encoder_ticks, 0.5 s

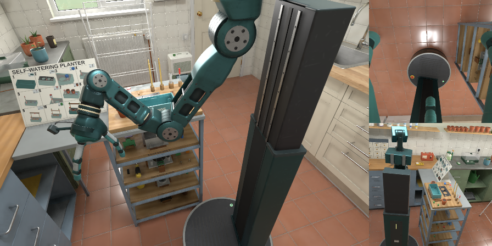R joints 0 27 114 41 -111 134, 514 75 177, 14 2 -99, -34 -94 -7, 148, tips 0 -84 153, 73 42 153, -73 42 153. Torso joints 773. Base. Camera 246 572 661, -4 -79 -61, -100 9 -4
2043,2356,3346,2517,790,3568,148,0,-84,153,73,42,153,-73,42,153,773,0,0,2048

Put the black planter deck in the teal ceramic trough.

2042,2355,3350,2517,789,3569,148,0,-84,153,73,42,153,-73,42,153,773,58,-8,1877
